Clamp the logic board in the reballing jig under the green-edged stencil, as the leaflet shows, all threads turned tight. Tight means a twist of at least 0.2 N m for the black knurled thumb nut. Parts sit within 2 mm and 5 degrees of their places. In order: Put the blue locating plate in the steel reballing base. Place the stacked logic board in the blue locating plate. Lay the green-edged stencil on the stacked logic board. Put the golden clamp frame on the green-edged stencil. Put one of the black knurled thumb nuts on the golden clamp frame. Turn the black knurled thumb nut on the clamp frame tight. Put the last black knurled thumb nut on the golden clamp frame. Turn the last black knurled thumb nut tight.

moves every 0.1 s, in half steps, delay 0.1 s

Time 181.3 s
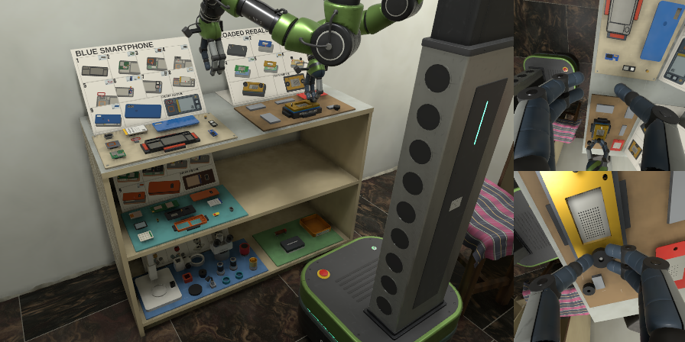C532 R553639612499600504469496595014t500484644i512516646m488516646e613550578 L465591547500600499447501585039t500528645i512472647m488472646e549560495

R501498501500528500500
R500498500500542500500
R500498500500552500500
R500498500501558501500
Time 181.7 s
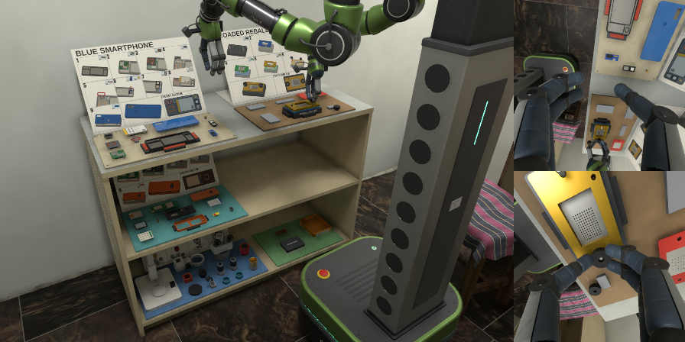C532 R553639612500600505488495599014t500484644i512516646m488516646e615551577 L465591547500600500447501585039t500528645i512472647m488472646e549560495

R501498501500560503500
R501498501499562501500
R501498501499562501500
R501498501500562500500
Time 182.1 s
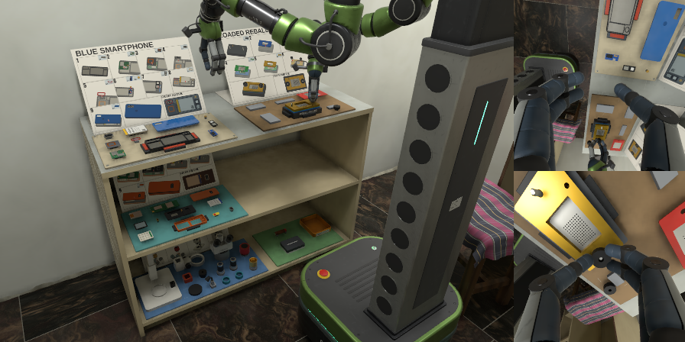C532 R553639612501600504521496598014t500484644i512515646m488516646e619553575 L465591547500600500447501585039t500528645i512472647m488472646e549560495

R501498501500562500500
R503498500501562501500
R501498501501562501500
R501498501500562503500
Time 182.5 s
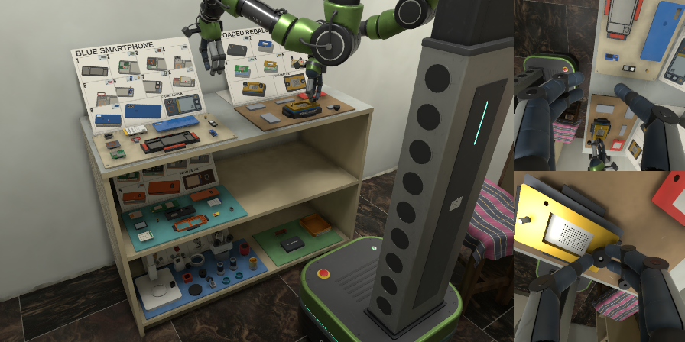C532 R553639612503600504556495583014t500484644i512515646m488516646e623555572 L465591547500600500447501585039t500528645i512472647m488472646e549560495

R501498501499562501500
R503498500499550501500
R503498500500538500500
R503498500501528501500
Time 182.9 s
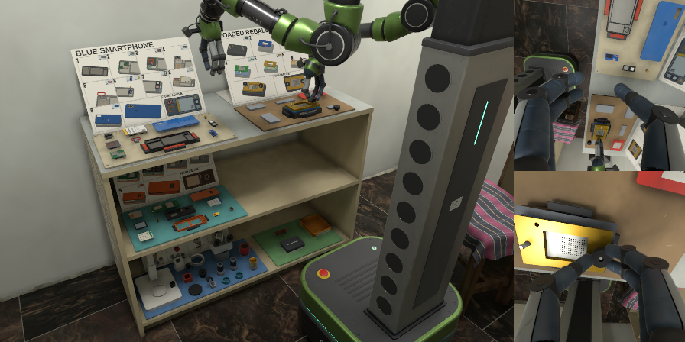C532 R553639612504600502574496567014t500484644i512515646m488516646e627557569 L465591547500600500447501585039t500528645i512472647m488472646e549560495

R503498500501524501500
R503498500501524501500
R503498500500524500500
R503498500500522500500
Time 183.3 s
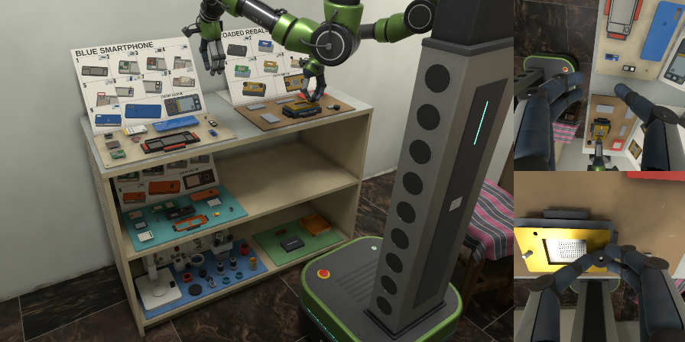C532 R553639612504600502583496555014t500484644i512515646m488515646e628557567 L465591547500600500447501585039t500528645i512472647m488472646e549560495

R503498500500522500500
R503498500500494500500
hold
hold
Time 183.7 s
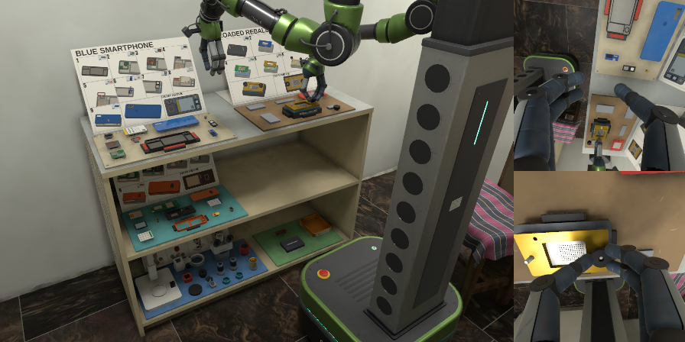C532 R553639612504600502583495556014t500484644i512515646m488515646e629557567 L465591547500600500447501585039t500528645i512472647m488472646e549560495

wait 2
Rt500517492i500486494m500486494
Rt500502500i500498500m500499500
Rt500499500i500501500m500501500
Rt500498500i500503500m500502500
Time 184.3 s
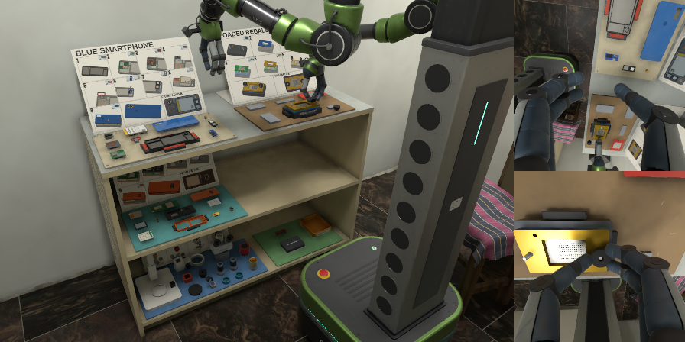C532 R553639612504600502582495557017t500482645i512516647m488517647e628557568 L465591547500600500447501585039t500528645i512472647m488472646e549560495

R501500499t500497500i500504500m500503500
Rt500495500i500506500m500506500
Rt500494500i500506500m500507500
Rt500496500i500504500m500504500
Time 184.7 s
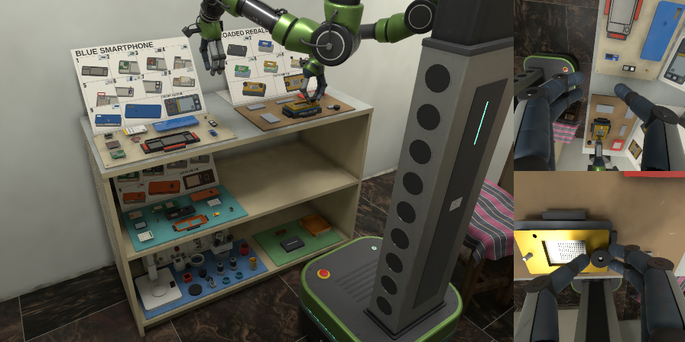C532 R553639612504600502582495557028t500477645i512522647m488522647e628557568 L465591547500600499447501585039t500528645i512472647m488472646e549560495

hold
hold
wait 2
R501490499 L501492499497500494500
R501478499 L503480500493500490500
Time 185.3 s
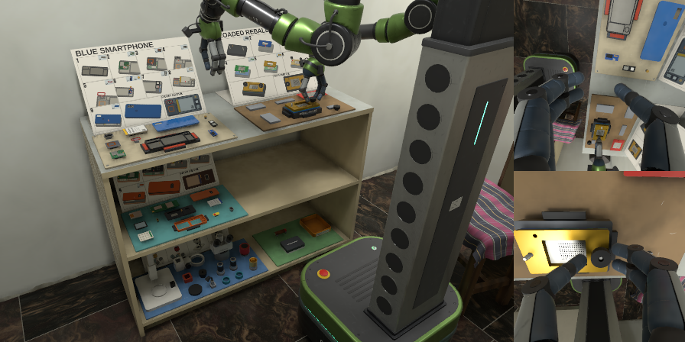C532 R553639612504600502582495557031t500475645i512524647m488524647e628557567 L465591547502600499447502585039t500528645i512472647m488472646e548560495

R503452500 L506452503491502487500
R504430502500502500500 L517426509491506487500
R515424513500506500500 L544400527493514490500
R530434532500512500500 L578390542495522494500
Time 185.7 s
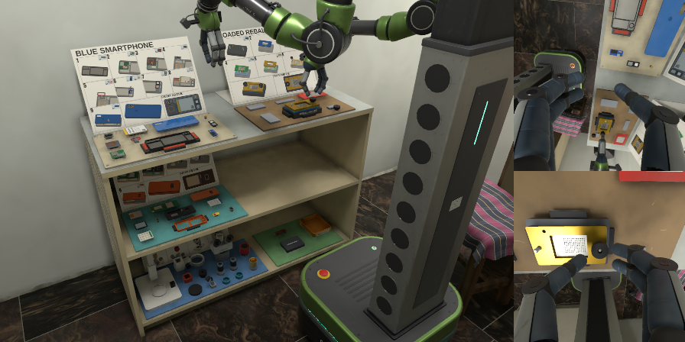C532 R553630613504600502583496556032t500475645i512524647m488524647e631558566 L468581549508600494450509586039t500528645i512472647m488472646e542559499

R556458560500520503500 L611400560497532497500
R579478588500528503500 L631420572497538500500
R596490608498534504500 L643450580500544500500
R602496618500538503500 L647472581500544500500
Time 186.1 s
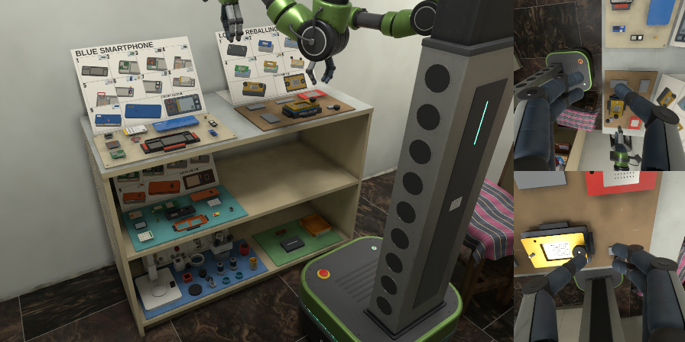C532 R566625628502600501591498541032t500475645i512524647m488524647e634558567 L489567561506599491471510595039t500528645i512472647m488472646e543559502

R605498621500540503500 L649488583499546499500
R604498619500540503500 L647496581499546499500
R601498614500538503500 L647500581499546499500
R591500601500534503500 L647502581500544500500
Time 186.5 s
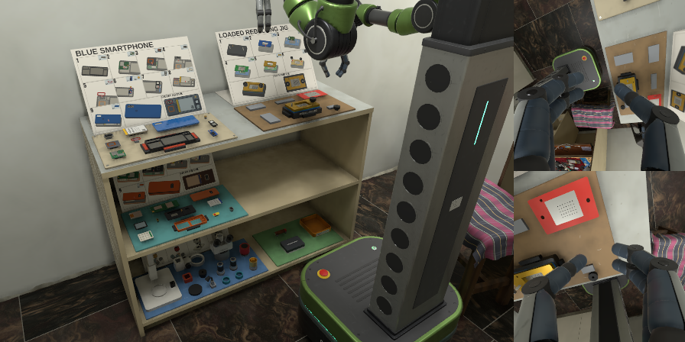C532 R582625647500600500598500520032t500475645i512524647m488524647e636558572 L512566575503599488496512599039t500528645i512472647m488472646e547559503

R568498576501526501500 L650502581504544502500
R545498548500516500500 L649506580510544502500
R523498525501508499500 L649520580516546502500
L647538578517546501500
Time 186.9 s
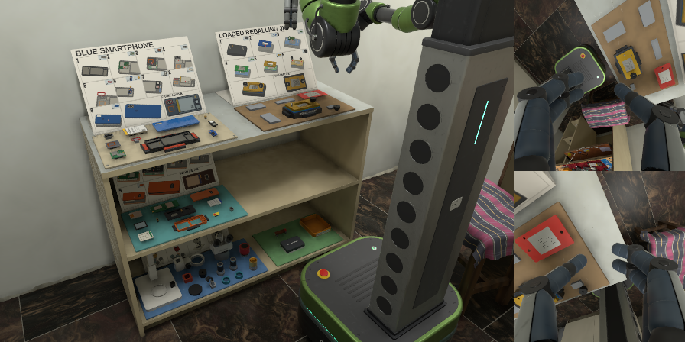C532 R589625656500600500599501511032t500475645i512524647m488524647e637556577 L536568589498600493520507598039t500528645i512472647m488472646e550559506

L647564578513546499500
L646586580507544499500
L647602581503544497500
L644610581500544497500
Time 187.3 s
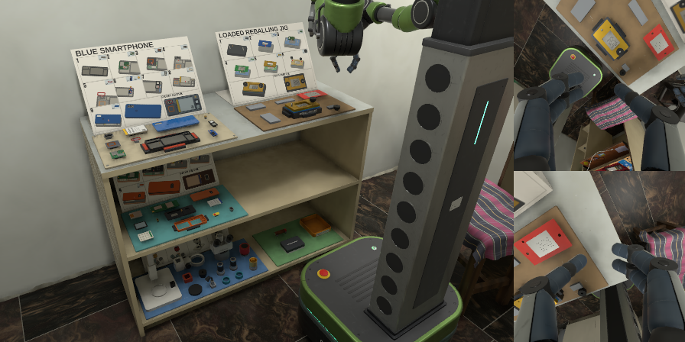C532 R589625656500600500599500511032t500475645i512524647m488524647e637556577 L556579601497600496541505591039t500528645i512472647m488472646e553559509

L633612572500540497500
L613612562500534497500
L579612541501524499500
L547612521503514497500
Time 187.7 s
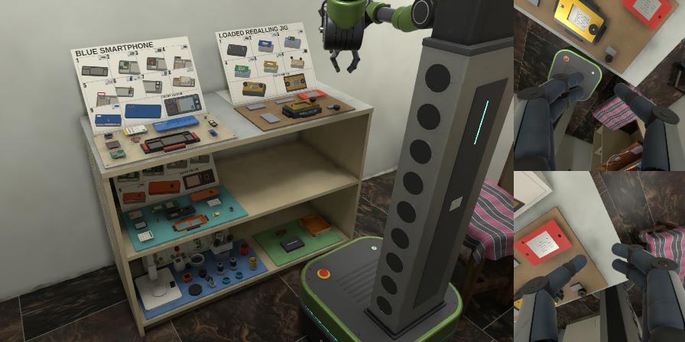C532 R589625656500600500599500511032t500475645i512524647m488524647e637556577 L576599613497600495559506581039t500528645i512472647m488472646e556557516

L521612508
L507612499
L502612496
L500612497
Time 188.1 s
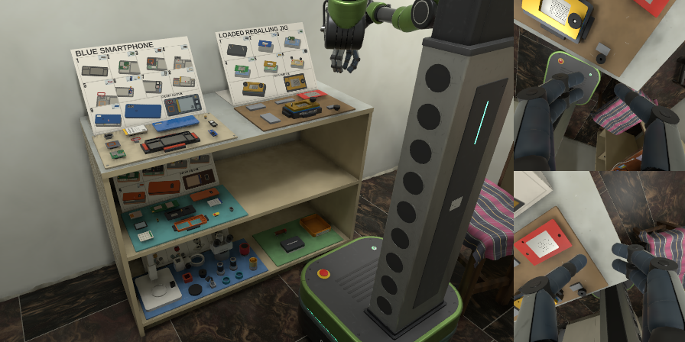C532 R589625656500600500599500511032t500475645i512524647m488524647e637556577 L578615613497600496560505580039t500528645i512472647m488472646e557557516

L500612497
L499610499
L499602496
L499592496
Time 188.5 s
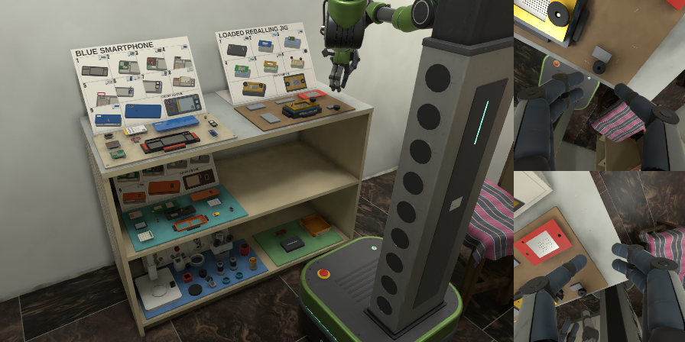C532 R589625656500600500599500511032t500475645i512524647m488524647e637556577 L578633613497600496560505580039t500528645i512472647m488472646e557557518

L499568496
L500544497
L500522497
hold
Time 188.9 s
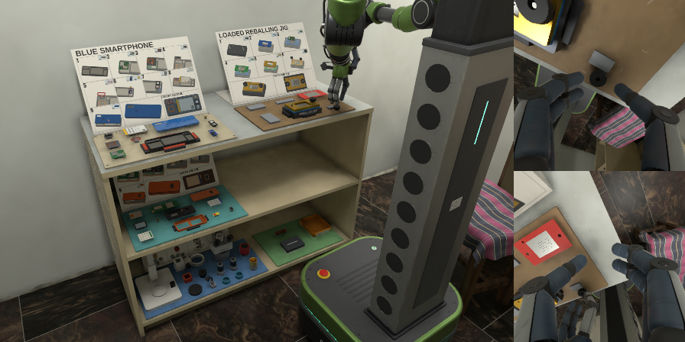C532 R589625656500600500599500511032t500475645i512524647m488524647e637556577 L578643613498600497560504580039t500528645i512472647m488472646e557556521

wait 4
R497498497 L497500497
hold
hold
hold
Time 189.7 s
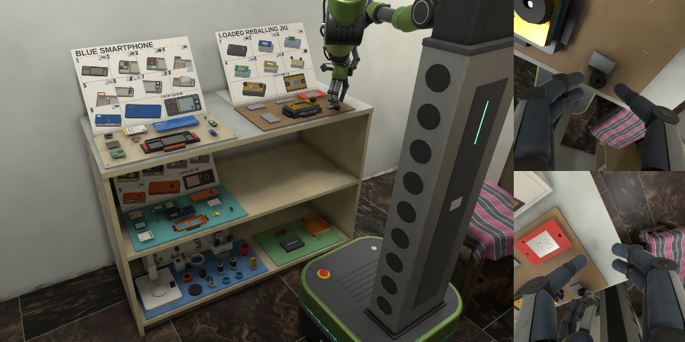C532 R589625656500600500599500511032t500475645i512524647m488524647e637556577 L578643613498600497560504580039t500528645i512472647m488472646e557556521

L499502496
L499508496500502500500
L497516497
L497524497
